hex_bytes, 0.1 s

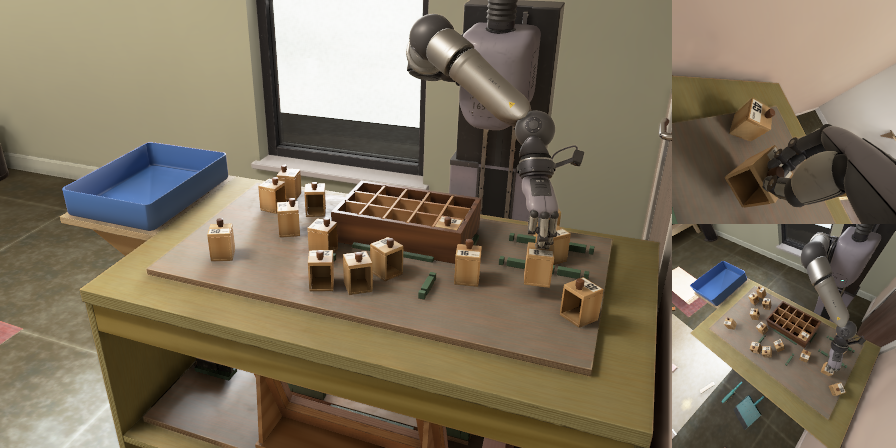R 354 601 1074, -1 100 0, -6 0 -100, 6, tips 13 29 105, 20 47 105, 5 48 105, -9 35 48. Base. Camera 721, -1 46 89, 100 3 0

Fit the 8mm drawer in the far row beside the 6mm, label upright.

7C57CE7258177FF6FDFFF800800800800800800800800800800800800800800800
